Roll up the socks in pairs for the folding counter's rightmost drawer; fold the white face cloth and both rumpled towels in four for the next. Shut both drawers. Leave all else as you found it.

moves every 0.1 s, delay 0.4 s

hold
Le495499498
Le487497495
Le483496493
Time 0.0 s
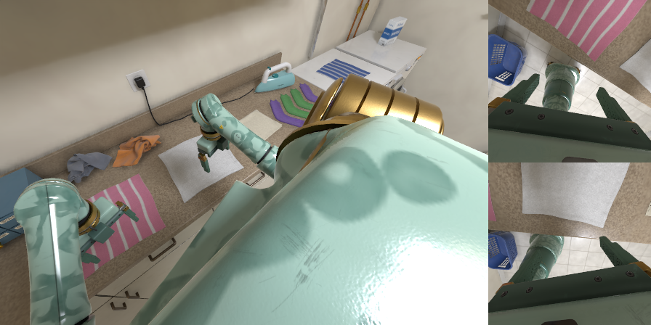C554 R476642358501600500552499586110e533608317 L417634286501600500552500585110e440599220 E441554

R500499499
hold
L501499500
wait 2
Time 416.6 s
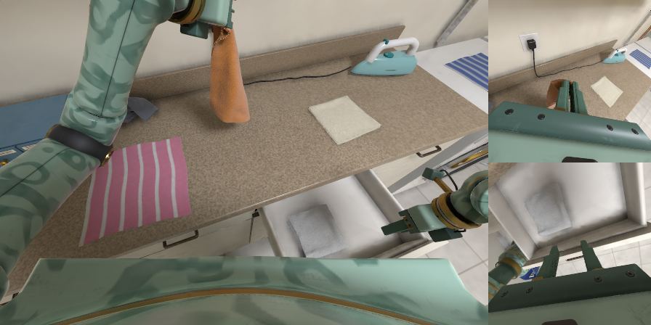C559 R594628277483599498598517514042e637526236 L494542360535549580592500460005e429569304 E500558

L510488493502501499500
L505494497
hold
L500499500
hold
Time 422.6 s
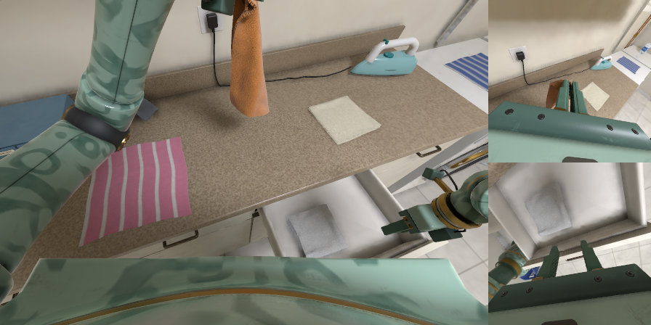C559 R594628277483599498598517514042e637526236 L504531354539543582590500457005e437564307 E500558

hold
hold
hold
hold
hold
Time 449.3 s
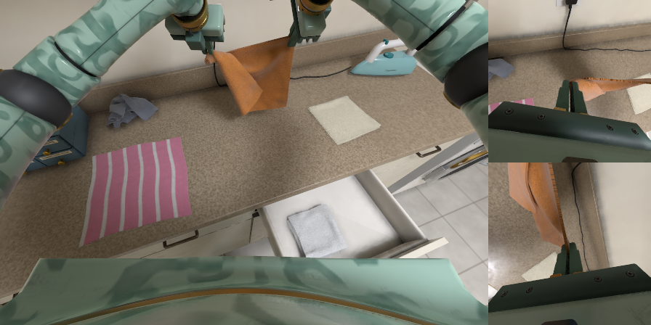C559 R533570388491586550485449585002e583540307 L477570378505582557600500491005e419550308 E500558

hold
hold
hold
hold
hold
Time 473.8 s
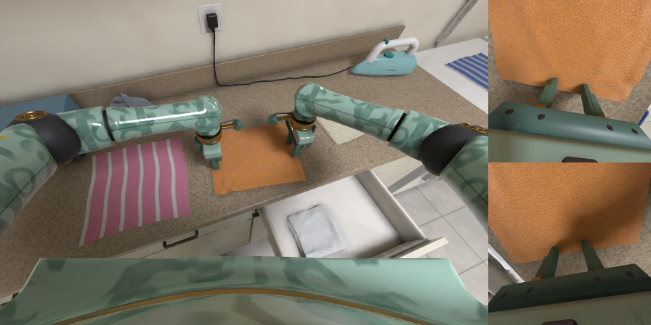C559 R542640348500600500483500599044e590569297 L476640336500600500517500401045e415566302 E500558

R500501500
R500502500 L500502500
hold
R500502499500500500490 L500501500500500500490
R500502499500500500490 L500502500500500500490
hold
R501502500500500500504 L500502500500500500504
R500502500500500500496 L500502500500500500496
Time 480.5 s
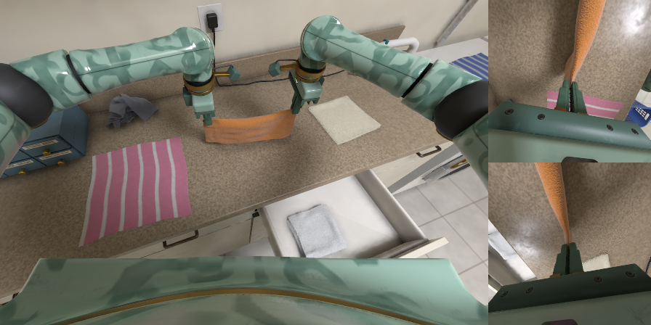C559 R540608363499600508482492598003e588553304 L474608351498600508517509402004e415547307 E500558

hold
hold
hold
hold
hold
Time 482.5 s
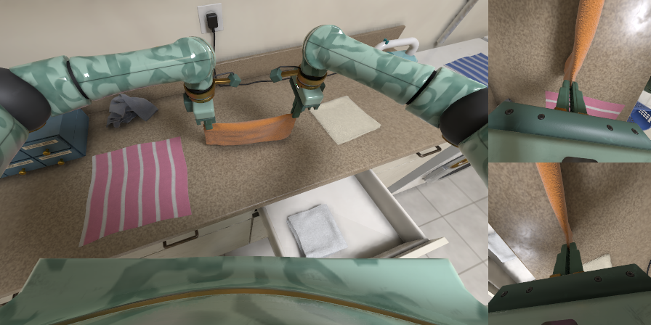C559 R541611360498599513483487598003e593556300 L474611348497599513517513402004e412549306 E500558

R502508486506500501500 L503508486506500501500
R502509487506500501500 L502509487506500501500
R502509487506500501500 L502510487506500501500
R503510488506500501500 L502511488506500501500
R503511488506500501500 L502510488506500501500
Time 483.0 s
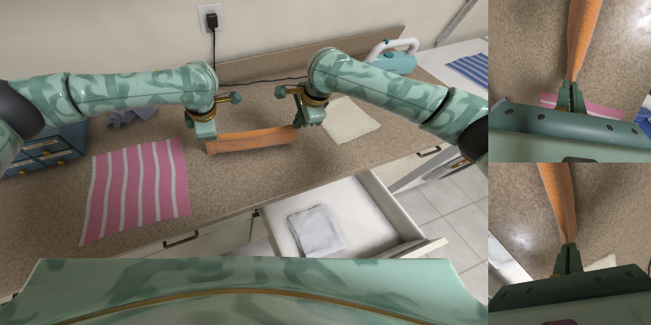C559 R542616353495597522484478596003e601560294 L475616341496597522516523404004e409552304 E500558

R502511488506500501500 L502510488506500501500
R502511488506500501500 L502511488506500501500
R502511488506500501500 L502511488506500502500
R502511489506500501500 L502511488506500502500
R502511488506500501500 L502511488506500501500
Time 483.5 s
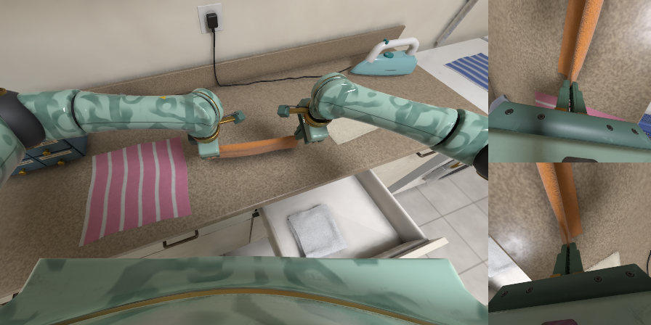C559 R544621347494594532484467593003e607564288 L476621335495595532516533407004e409556303 E500558

R502511488506500501500 L502510489506500501500
R502510488506500501500 L502511488505500501500
R502511488505500501500 L502511488505500501500
R502511488505500501500 L502511488505500501500
R502511488505500501500 L502510488506500501500
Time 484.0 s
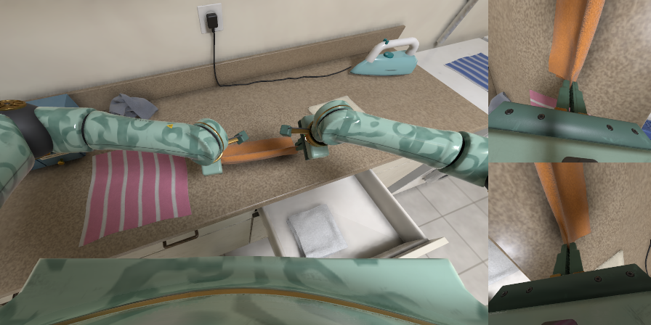C559 R544627341493591542485458589003e611568282 L477627329493591542515542411004e410561302 E500558

R502510488505500501500 L502511488506500501500
R502510488506500501500 L503511488505500501500
R502510488505500501500 L502510488505500501500
R502510489505500501500 L502508490505500501500
R501507492 L501507492504500500500
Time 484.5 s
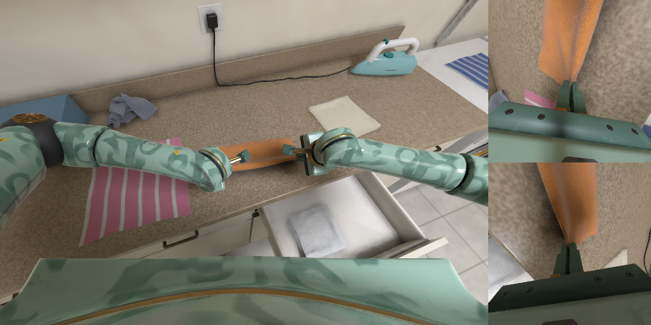C559 R546633334491586550486450585003e614572275 L478633323491586550514551415004e413568300 E500558

R501505495503500501500 L501505494
R501502497 L500503497501500500500
hold
hold
hold
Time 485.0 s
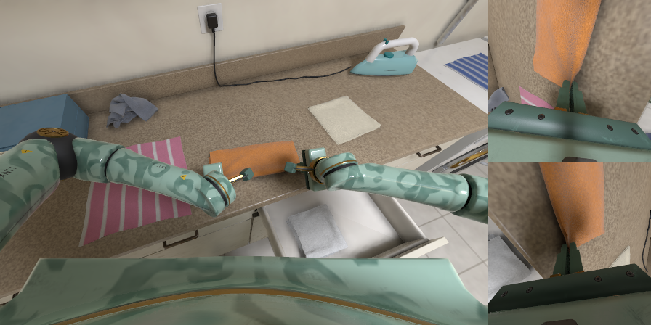C559 R546638329490582556486443581003e616575270 L479638318491582556514557419004e415573298 E500558

hold
R500499500500500499510 L500498499500499500510
R500499500499500499513 L500498499500499500512
R500498498 L500498498
R501497497500500500508 L500497497500500500509
R501497495 L501497495
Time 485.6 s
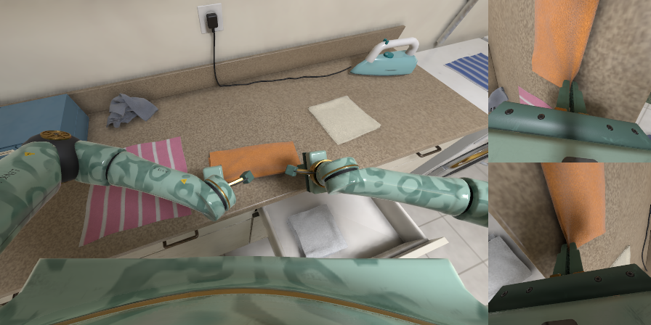C559 R547638329490582557486442581013e616575270 L479638317490582556514557419014e415573298 E500558

R501497494500500500505 L501497494501500500505
R501497493 L501497492
R501496492 L501496492
R502496490 L502496491
R502496491 L502496491
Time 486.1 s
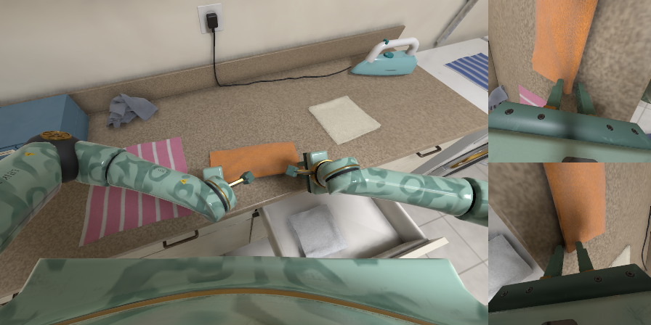C559 R547637327490582556486443581029e617575269 L479637315490582557515557419030e416574298 E500558

R501498494 L501498494e503499502
L500499498e503498502
hold
R500499500
R500498499500500500503 L500499499499500500503
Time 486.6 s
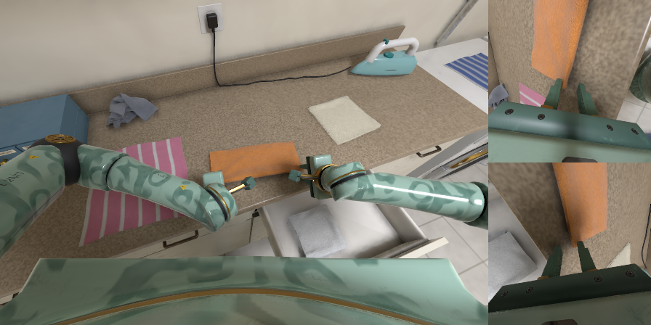C559 R548635323490582556486443581029e619574267 L480635311490582557514558420030e416575298 E500558

R500493498499501499500 L500494497
R500488496498501499500 L500487496498499499500
R499482495496503500500 L498481497497497498500
R497480495495505500505 L495479499496495497500
R494483499494508500500e491497516 L490481503497492495500
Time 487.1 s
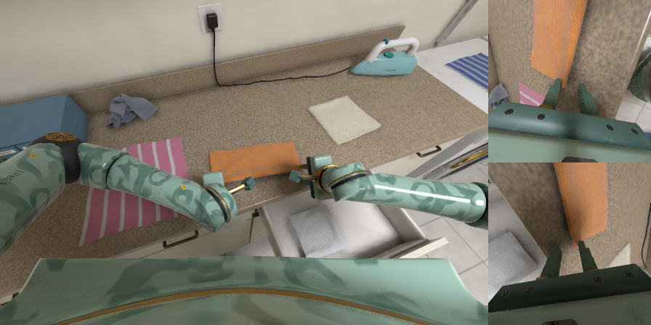C559 R548634323491583556486444581032e619574267 L480634311490582556515557419033e417574298 E500558

R491488504493511501500 L485485508498488493503
R489492507493514501500 L482488513499486491500
R488494507493514501504 L482490514500485491503
R488495507493514501500 L481491514500485491500
R488495507493515501503 L481491514500485491500
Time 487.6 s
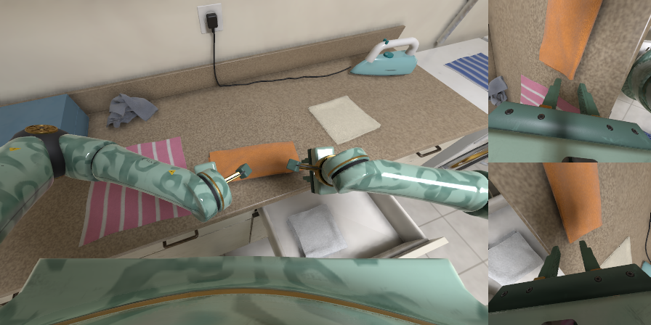C559 R545626322496587549496451587037e616572273 L476625312490586551528551419035e411569299 E500558

R488495507493515501500 L481491515500485491500
R488494507494514501500 L481490515500485491500
R488494507494514501500 L481490514500485491500
R488495507493515501505 L481490514500485491503
R488495507493515501500 L481491515500485491500
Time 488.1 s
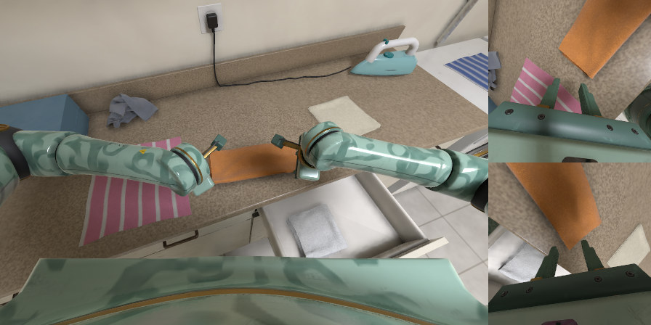C559 R539623326506593537521462590044e605574284 L466620319491588547557543430038e399565294 E500558

R487496506494515501500 L480492516500485492500
R487498505495515502500 L479494516500485492500
R487500504496515503503 L478495517501486492500
R486503503496516504500 L476497518502487493500
R485504504497517504500 L475499519502488494500
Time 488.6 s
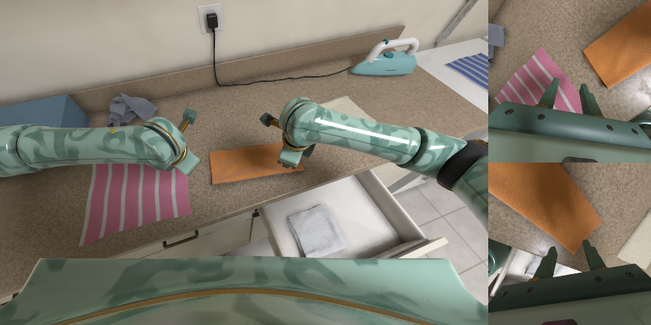C559 R533621330512596524545473585049e595572293 L457616327493589545580532449041e390561289 E500558

R485505504497517504500 L475499519503488494500
R485505503497517504504 L475499519503487494503
R485505503497516504500 L475499519502487494500
R485505503498516504500 L474500519502488494500
R485505503498517505500 L474499520503488494500
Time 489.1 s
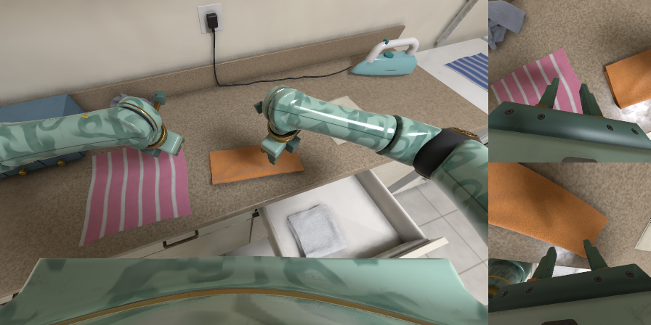C559 R526623332511598514570482569052e586571297 L444614337493589545593522471041e382558283 E500558

R485505503497517505503 L474499519503487494500
R485505504497517505500 L475499519503487493500
R485504504497516504500 L475499519502488493500
R486504503498516504500e487505500 L476499518502489494500
R487504503498514503500e489506499 L479499516502489495500
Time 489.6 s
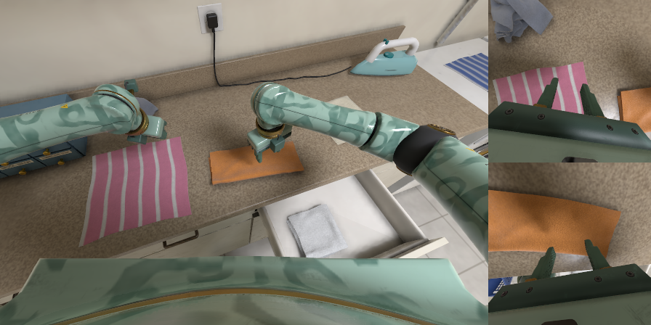C559 R518626334507600506589491545059e579572299 L431614348492588547599512494044e378557278 E500558

R490504502499511503500 L484499513502491496500
R493502502499508502503 L488499509502494497500
L493499504
R498499499500501501500 L498499501
R500499499
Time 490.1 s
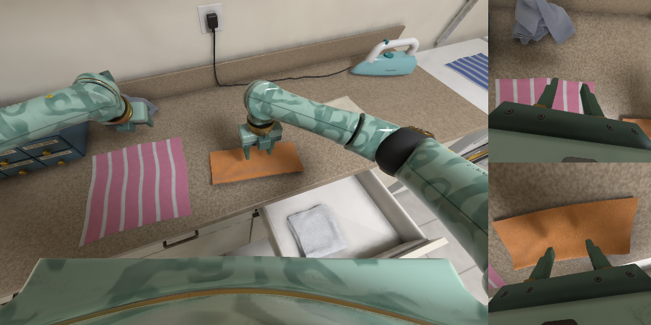C559 R511628336502600501598498521059e573573300 L419614357491587548599502515044e377556276 E500558

hold
hold
hold
R500503500
R500507500
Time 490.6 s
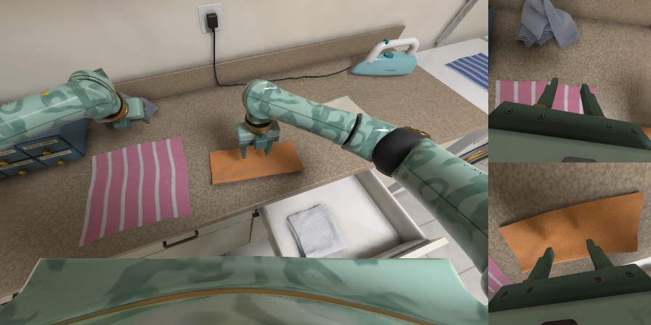C559 R510628336500600500599500517062e572574300 L418614358491587549599500517044e376556276 E500558

R500512500
R501516500
R501517500
R501516500
R501514500
R500510500
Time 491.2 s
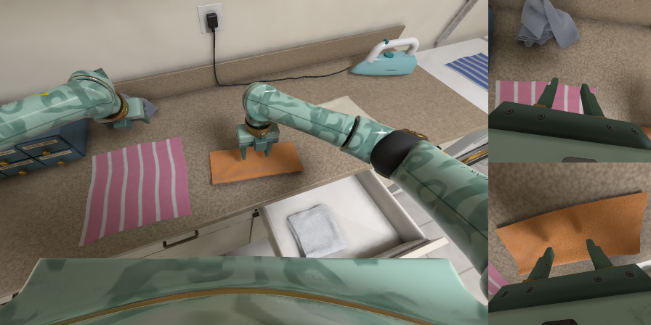C559 R510632336500600500599500517062e571576299 L418614358491587549599500517044e376556276 E500558

hold
R500501499500500500497
hold
hold
hold
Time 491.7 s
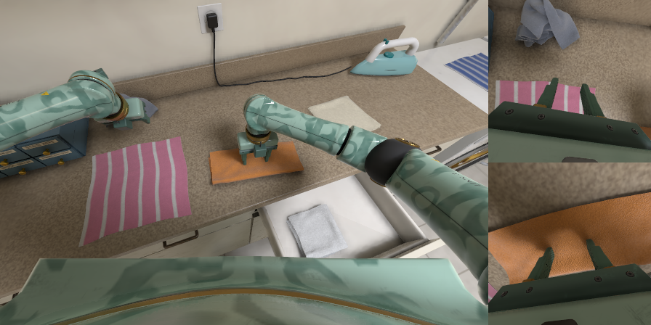C559 R510639337500600500599500517062e570579297 L418614358491587549599500517044e376556276 E500558

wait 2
R500502499500500500503
hold
R500502499
R500502499500500500490
R500502499500500500490
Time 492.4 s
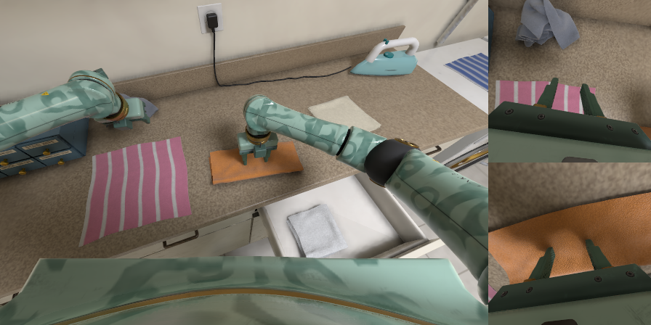C559 R510639336500600500599500517062e570579297 L418614358491587549599500517044e376556276 E500558

R500502499499500500504
hold
R500503499500500500490
R500503499500500500490
R501502499
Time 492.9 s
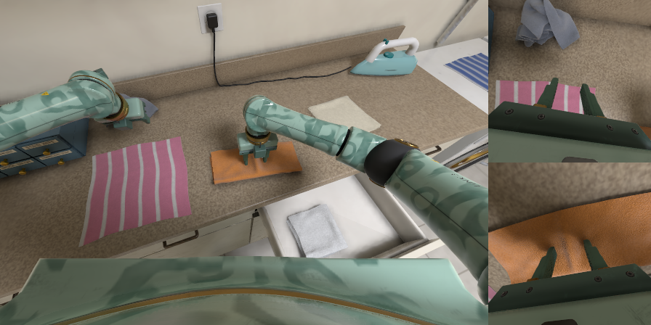C559 R510639337501600500599499517056e570579297 L418614358491587549599500517044e376556276 E500558

R501502499500500500504
R501503499500500500497
R500503499
R500502499
hold
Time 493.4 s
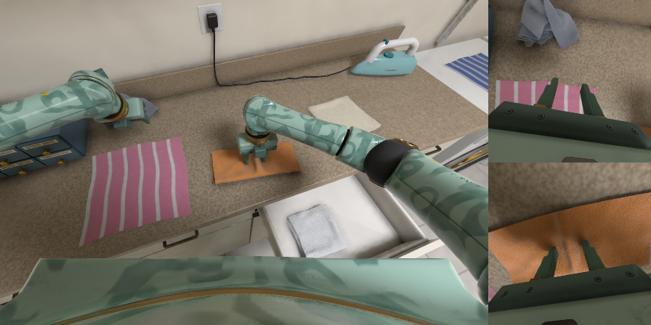C559 R510639337501600500599499517050e570579297 L418614358491587549599500517044e377556276 E500558

R500503499500500500493
hold
R500502499
hold
R500502499499500500495
hold
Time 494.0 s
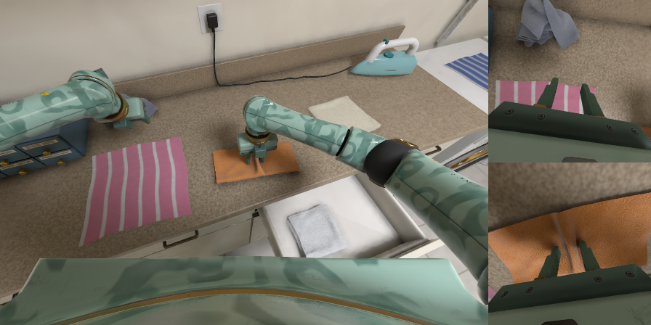C559 R510639337501600501599499517037e570579297 L418614358491587549599500517044e376556276 E500558

hold
R501503499
R501503499500500500493
hold
R500502499
hold
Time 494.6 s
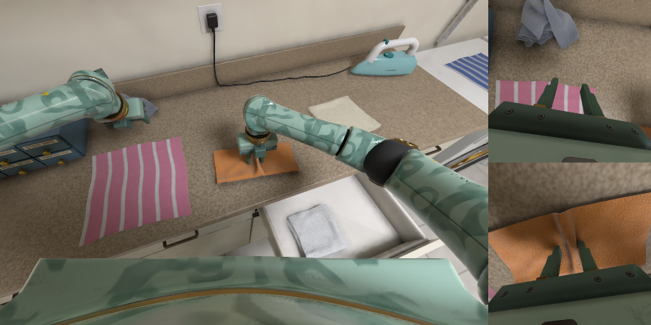C559 R510639337501600500599499517032e570579297 L418614358491587549599500517044e376556276 E500558

R500503499500500500494
hold
R500502499
hold
R500503499499500501493
hold
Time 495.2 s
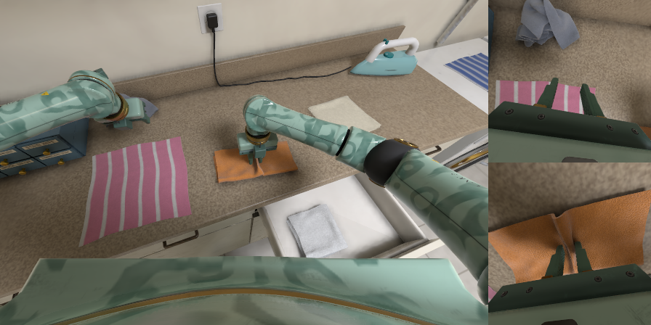C559 R510639337501600500599499517021e570579297 L418614358491587549599500517044e376556276 E500558

R500500500500500500500
hold
hold
hold
R500501499500500500503
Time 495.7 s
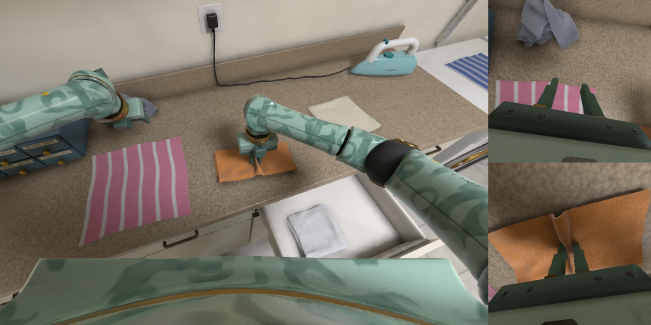C559 R510639337500600500599500517015e570579297 L418614358491587549599500517044e376556276 E500558

R500501499500500500493
hold
hold
R500502500
hold
hold
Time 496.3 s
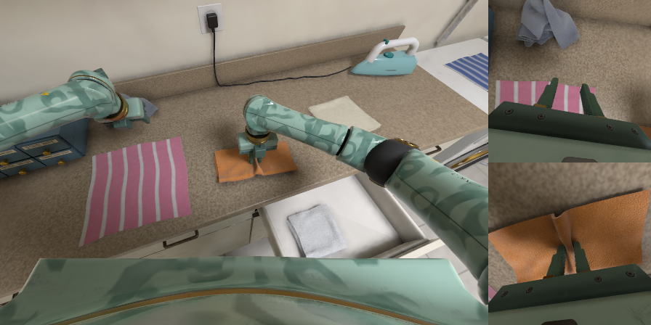C559 R510639337500600500599499517009e570579297 L418614358491587549599500517044e376556276 E500558

R500502499500500500495
R500502499500500500495
hold
hold
hold
hold
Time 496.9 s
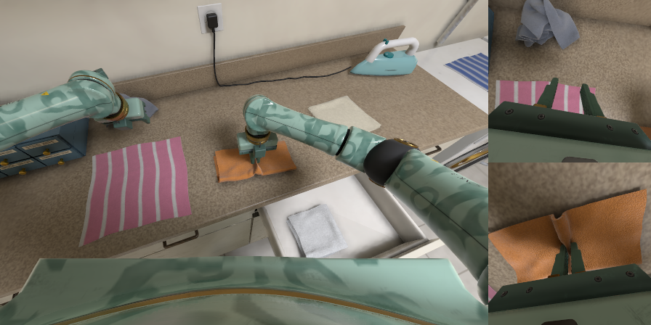C559 R510639337501600501599499517007e570579297 L418614358491587549599500517044e376556276 E500558

R501499499
R501495499
R500489499
R500484500
R500481500
R500480500
R501479500
R501478500
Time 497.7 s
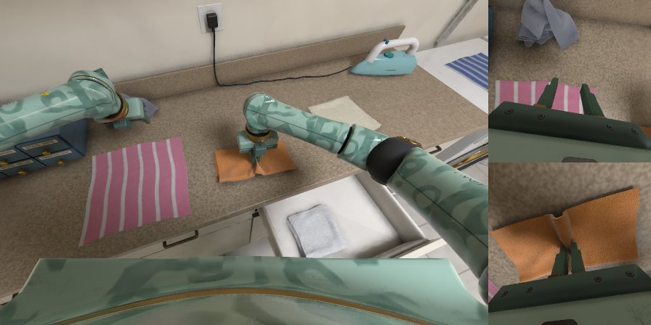C559 R510635337500600501599500517007e571577298 L418614358491587549599500517044e376556276 E500558

R500479499
R500479499
R500479499
R500479500
R501480500
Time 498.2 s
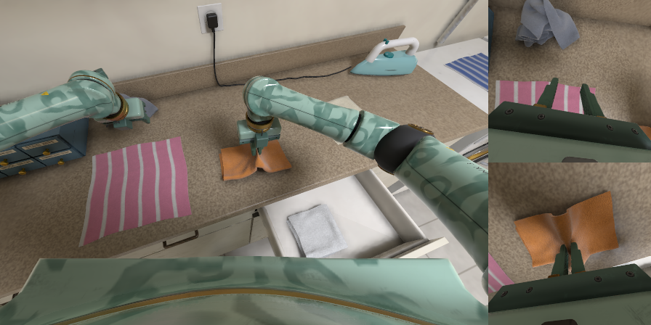C559 R510624337500600501599500517007e573571301 L418614358491587549599500517044e376556276 E500558

R502480499
R503480498
R505480497
R506480497
R507480497
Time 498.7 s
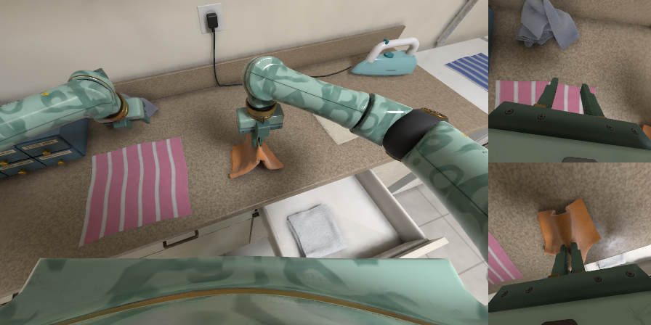C559 R510614337500600501599500517007e575565304 L418614358491587549599500517044e376556276 E500558

R507482496e507490502
R506484496e506492501
R505487497
R504490499
hold
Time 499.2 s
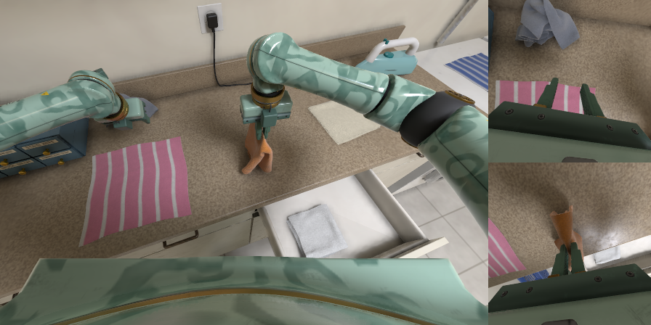C559 R513604335500600501599500517007e579558305 L418614358491587549599500517044e376556276 E500558

hold
R500499499
R500499499
hold
hold
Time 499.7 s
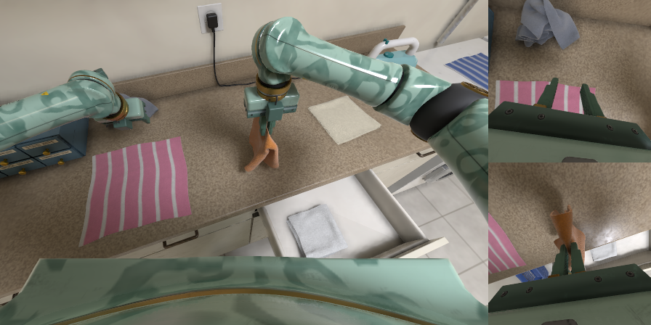C559 R515600335500600500599500517007e580555306 L418614358491587549599500517044e376556276 E500558

hold
hold
hold
hold
hold
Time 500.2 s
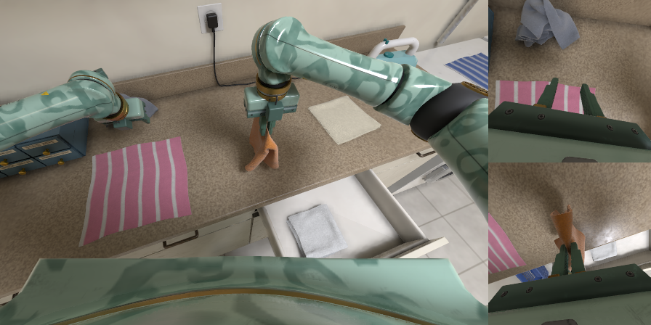C559 R515600334500600500599500517007e580555306 L418614358491587549599500517044e376556276 E500558

hold
hold
hold
hold
hold
